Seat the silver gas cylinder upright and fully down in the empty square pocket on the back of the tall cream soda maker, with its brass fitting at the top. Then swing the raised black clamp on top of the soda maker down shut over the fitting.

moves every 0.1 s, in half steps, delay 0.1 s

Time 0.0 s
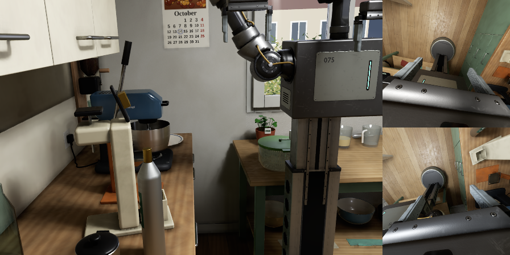C515 R540502499500600500400500500110e518444559 L631512488500600500400500500110e696439510

hold
R492506495500502500500
R479516484497506501492e496502502
R460530470494510501500e483510496
R443542459492514502495
R433552449491516503500
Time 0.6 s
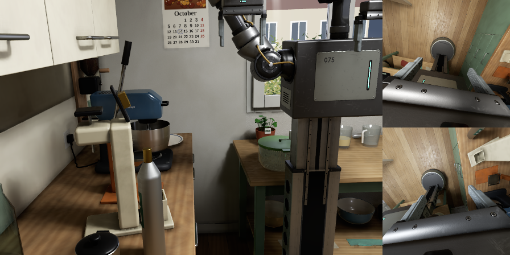C515 R535506495500600498400500505097e517445558 L632512488500600500400500500110e696439510

R424556444491518503494e467522477
R421558442491518503500e472520477
R421558442488518504494
R424558441488520504500
R421558442488520504494
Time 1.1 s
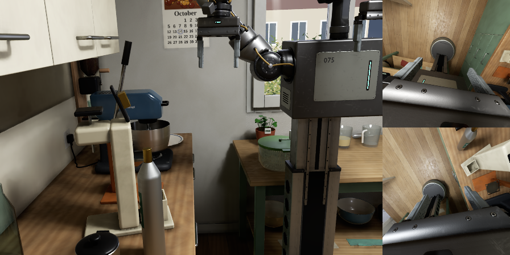C515 R518519483497600491402498518085e507451552 L631512488500600500400500500110e696439510

R419558441488520504500
R419558441488518504494
R421558442488520504500
R421558442490520505495
R423558443490520505500
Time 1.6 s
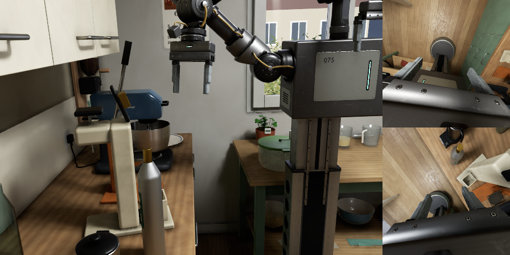C515 R497535467492598482407499537068e497461542 L631512488500600500400500500110e696439510

R423558443488518504495
R424554444488518504500
R430550450491516503500
R443540459492514505500
R458530468493510503497
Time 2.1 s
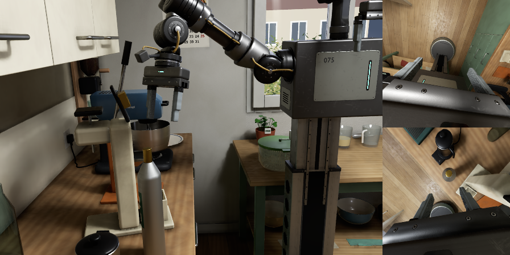C515 R478549454486596477413499550063e491470532 L631512488500600500400500500110e696439510

R472518477493508503500
R483510486
R490504494
R497502498
hold
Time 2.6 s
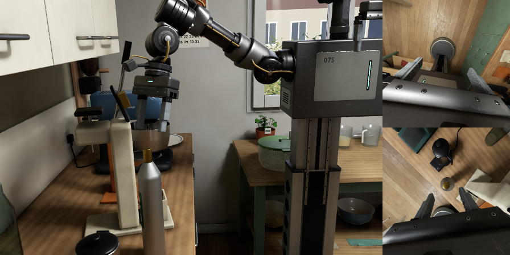C515 R473553449483595474416500554060e490474528 L631512488500600500400500500110e696439510

hold
hold
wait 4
R499520494500502500496
R495542490500502500489
R491564485
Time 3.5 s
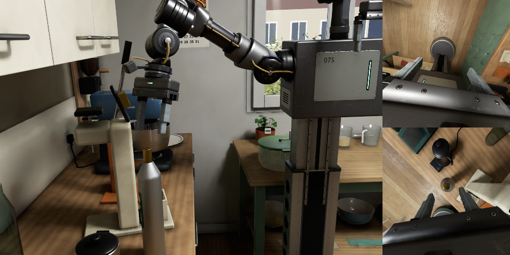C515 R472554449483595474416500554060e489475528 L631512488500600500400500500110e696439510

R489570481498500499491
R491564485
R493546488500500500460
R499524494500500500460
R501510498499500502468
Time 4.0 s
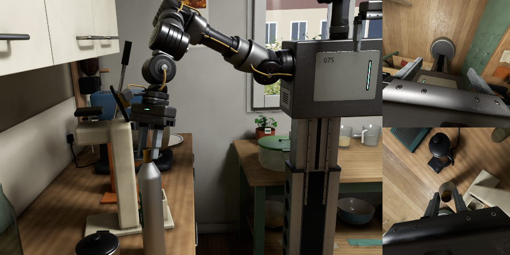C515 R470570445483595474416500555025e487483522 L631512488500600500400500500110e696439510

hold
hold
hold
R498500499
R500492500
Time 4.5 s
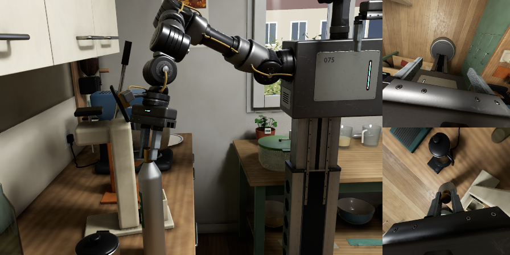C515 R470570445483595474416500555022e487483521 L631512488500600500400500500110e696439510

R500478500
R503452499
R503424499
R506406502
R507412504
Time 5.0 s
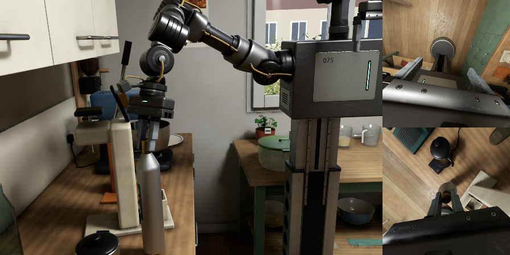C515 R469562445484595475416500555022e488480522 L630512488500600500400500500110e696439510

R506430502
R502454501
R500476500
hold
R503492502
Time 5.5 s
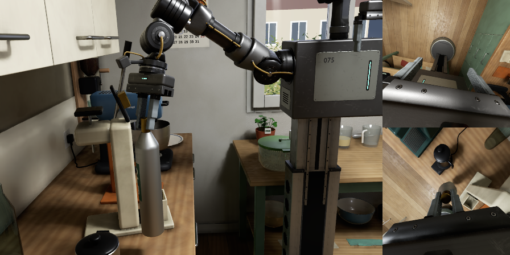C515 R470551445483595474416500555022e491474524 L631512488500600500400500500110e696439510

hold
hold
hold
hold
R505490503
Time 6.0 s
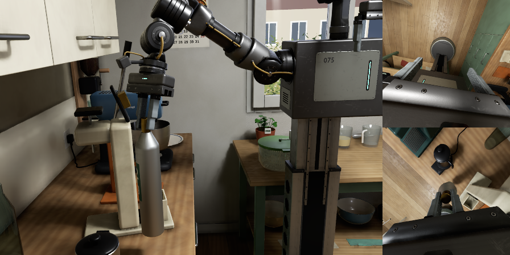C515 R470550445483595474416500555022e491474524 L631512488500600500400500500110e696439510

hold
hold
hold
R509476515500502500500
R517462530500506500500
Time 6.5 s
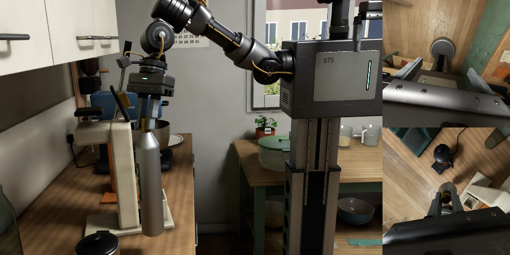C515 R470550445483595474416500555022e491473524 L631512488500600500400500500110e696439510

R526448552500510500500
R534446572497514501500e501476565
R540458590497516501500e493484581
R535474601497516501500e489494588
R510488606500516500500e495494589
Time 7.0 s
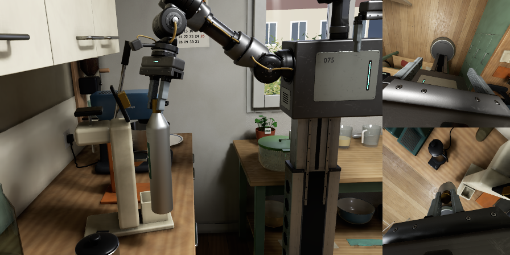C515 R477541460480595475423500563022e491469537 L631512488500600500400500500110e696439510

R481496604501516498500e499498590
R460500596500516500500e508492584
R456502583500512500500e508496572
R460504569499510502500e504502560
R470504557502506501500e500510545
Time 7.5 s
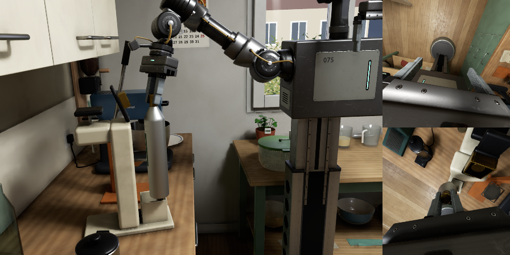C515 R470542483478595478431501572022e491469558 L631512488500600500400500500110e696439510

R480502539500504500500e499510531
R488498526500504500500e500506519
R495496511e501502510
R501492506e502498504
Re503498499
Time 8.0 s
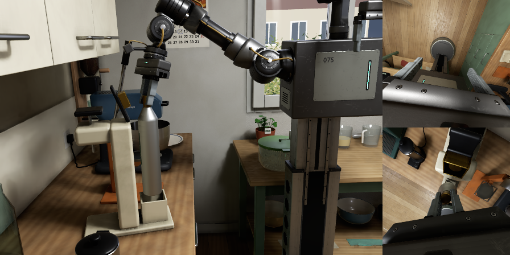C515 R465545490477595479433500574022e490471566 L631512488500600500400500500110e696439510

hold
hold
R504504500
R504516500
R503526502
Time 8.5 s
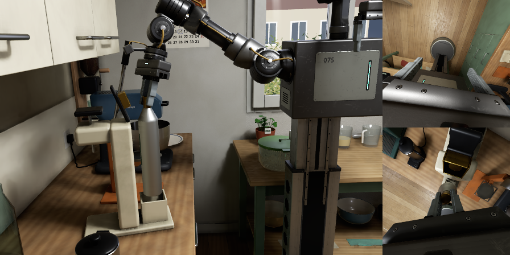C515 R465546490477595479433500574022e490472566 L631512488500600500400500500110e696439510

R503526502
R503538502
R506546502
R505550503
R505544503
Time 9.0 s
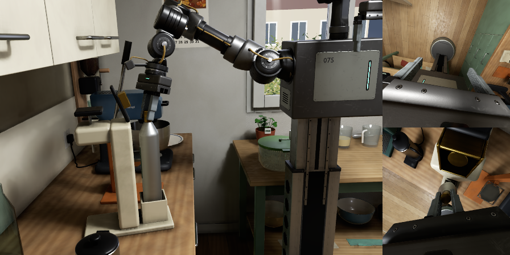C515 R465557490477595479433500574022e486478565 L631512488500600500400500500110e696439510

R503532502
R503520502
R505512503
R505506503
R506500502
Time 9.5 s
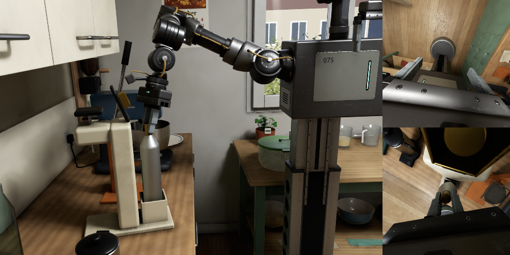C515 R465565490477595479433500574022e483483564 L631512488500600500400500500110e696439510

hold
R503500502
hold
hold
R502504501501500498526
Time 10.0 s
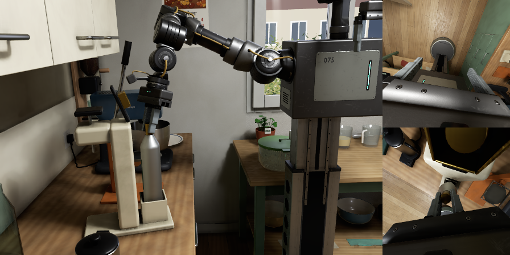C515 R465565490476595479433500574022e483484564 L631512488500600500400500500110e696439510

R502502501
R502500501
R502494501
R505476503e509482504
R509456504e519466507
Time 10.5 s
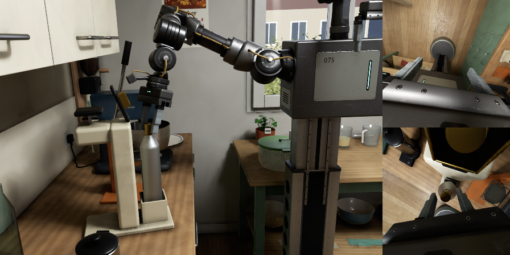C515 R465565491477595479433500574048e483484564 L631512488500600500400500500110e696439510

R511432505504496505500e528452501
R509418504510492511513
R497422498515488517500
R482438491521486523540
R459454486521486523530
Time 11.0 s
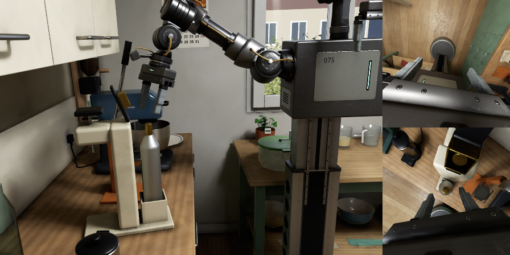C515 R466548491470594484429489570067e489472563 L632512489500600500400500500110e696439510

R441464481516486520535
R426476481510492511500
R423486483
R427494488501500503500
R437496488
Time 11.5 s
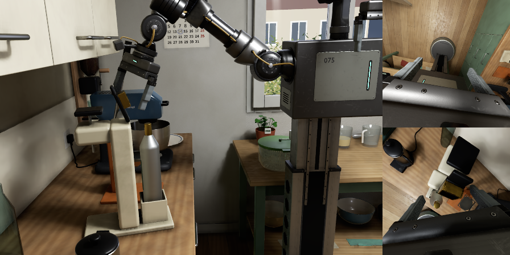C515 R450541487461592492426474563109e493466551 L631512488500600500400500500110e696439510

R454498490
R472498492
R488498497500500500500
hold
hold
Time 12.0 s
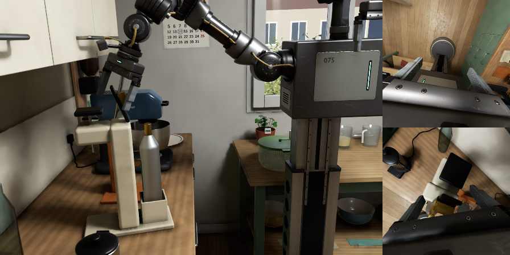C515 R442541485460591491426474562109e491468547 L631512488500600500400500500110e696439510

hold
hold
hold
R498500499
R498502499
hold
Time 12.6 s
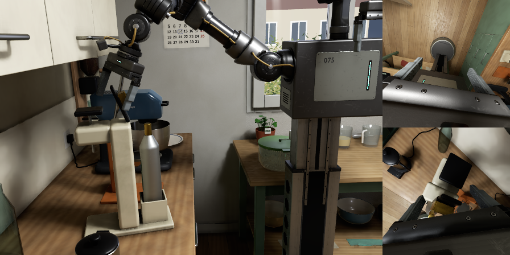C515 R442541485460591491426474562109e491468547 L631512488500600500400500500110e696439510

R500500500
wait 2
R506498483
R511498464
R517498451
R521498452
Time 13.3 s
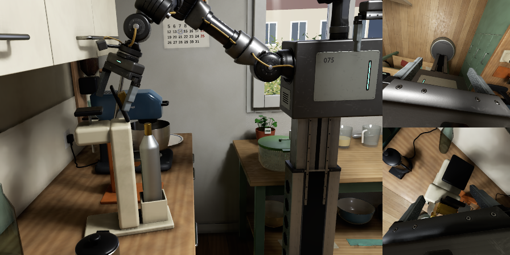C515 R442541482460591491426474562109e492467544 L631512489500600500400500500110e696439510

R528492468
R534484488
R542478505
R552476512e519474515
R564478515499500497500
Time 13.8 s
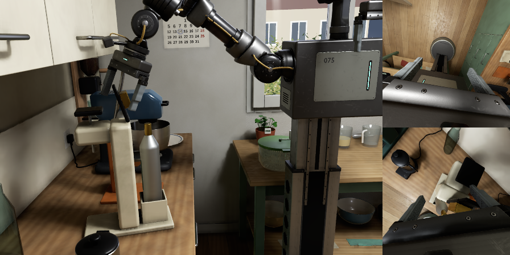C515 R449539475460591491426474562109e494465539 L631512488500600500400500500110e696439510

R573484516502500494500
R580492516504500486500
R582500517507502478500
R577512517506502473500
R575524517506500473500
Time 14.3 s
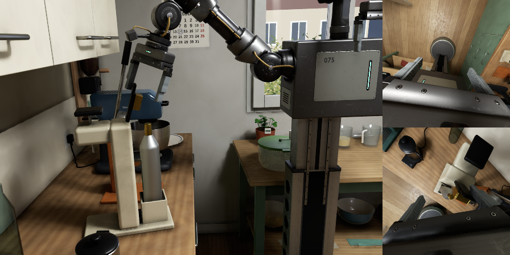C515 R467536479467594493425478562110e498460544 L631512488500600500400500500110e696439510

R565538513506500473500e490512505
R556546512506500473500e494506498
R542550508505500474500e488512497
R532548506504500479500
R519542503504500483500
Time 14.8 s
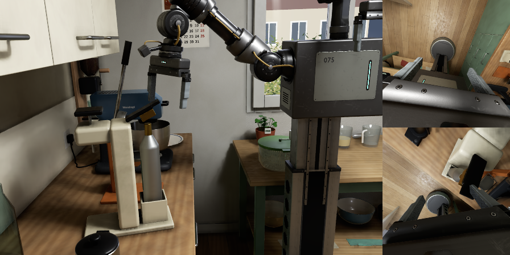C515 R482544482489599498421493561110e496462545 L631512488500600500400500500110e696439510

R511532502503500488500
R503522502
R502514501
R500512500
R500514500
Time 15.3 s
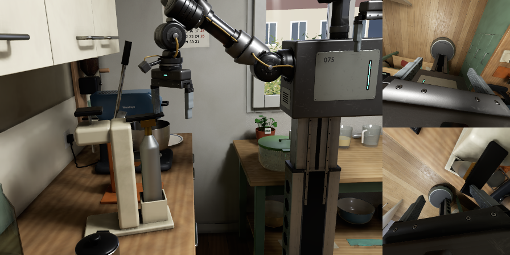C515 R485552483498600500421498561109e492466544 L631512488500600500400500500110e696439510

R500516500
R500520500
R500522500
R500522500
R500520500497502493500
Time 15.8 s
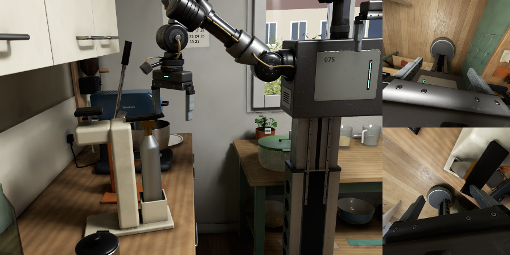C515 R485553483496600501421496561110e492466542 L632512488500600500400500500110e696439510

R500522500
hold
hold
R500500500
R503476499
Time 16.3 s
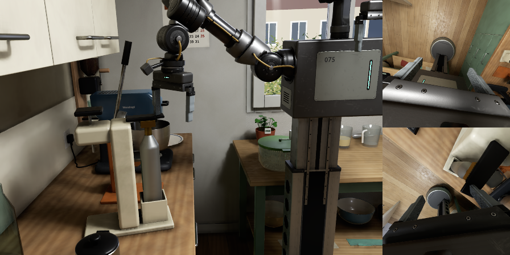C515 R485553483495600502421495561110e492466541 L632512489500600500400500500110e696439510

R512442500
R526416505
R548412510
R562424511
R555446511
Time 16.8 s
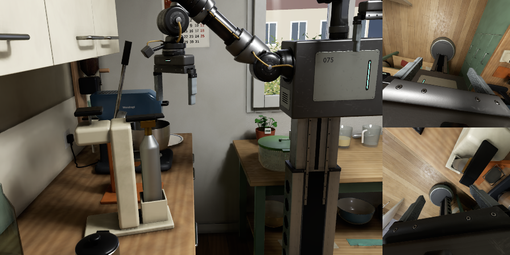C515 R489540484498600500421499562109e498460546 L631512488500600500400500500110e696439510

R535468508
R515486503
hold
hold
hold
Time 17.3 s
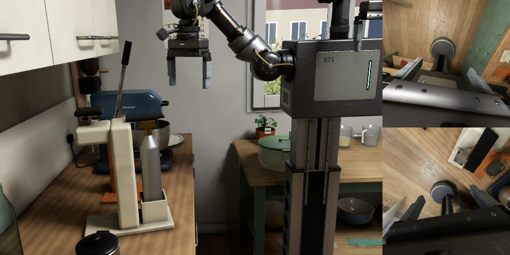C515 R497532485498600500421499562109e502455549 L631512488500600500400500500110e696439510

hold
hold
hold
hold
hold
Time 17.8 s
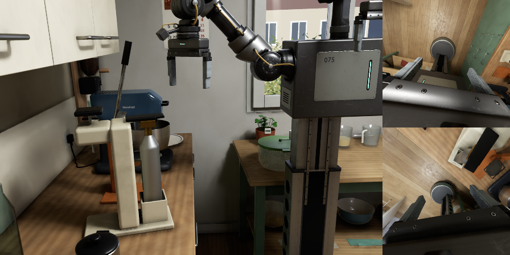C515 R497532485498600500421499562109e502455549 L631512488500600500400500500110e696439510

hold
hold
hold
hold
hold
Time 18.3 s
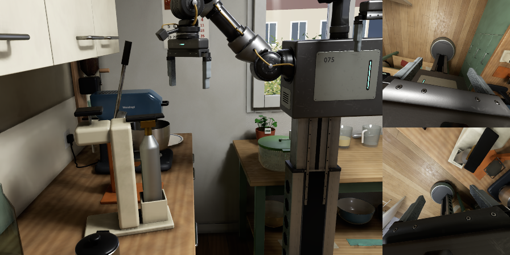C515 R497532485498600500421499562109e502455549 L631512488500600500400500500110e696439510

hold
hold
hold
hold
hold
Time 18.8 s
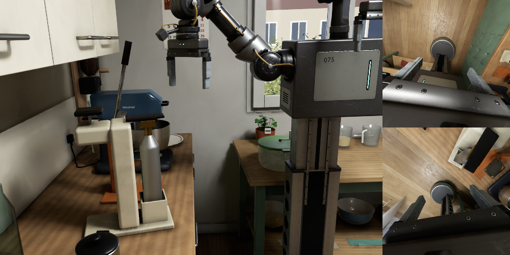C515 R497532485499600500421499562109e502455549 L631512488500600500400500500110e696439510

done
